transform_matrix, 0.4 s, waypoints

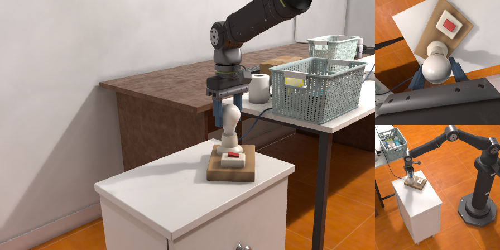R 226 704 124, 0 0 -100, -100 7 0, 59. Camera -519 27 450, 63 71 -32, 74 -67 -4
matrix: -0.068 -0.998 0.004 0.226 -0.998 0.068 0.002 0.704 -0.002 -0.004 -1.000 0.124; gripper: 0.059

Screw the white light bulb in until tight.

matrix: 0.051 -0.999 0.003 0.225 -0.999 -0.051 0.001 0.704 -0.001 -0.003 -1.000 0.122; gripper: 0.069
